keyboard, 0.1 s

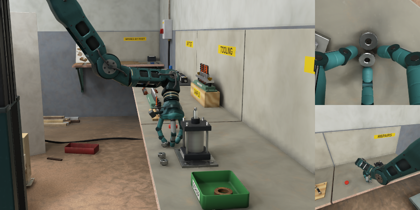R 52 414 1367, 0 100 0, -9 0 100, 36, tips 0 -26 153, 23 13 153, -23 13 153. Base. Camera 433, 0 20 98, 100 1 0

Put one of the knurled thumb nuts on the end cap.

> x11 thumb 0 1 0 index -1 -1 0 middle 1 -1 0
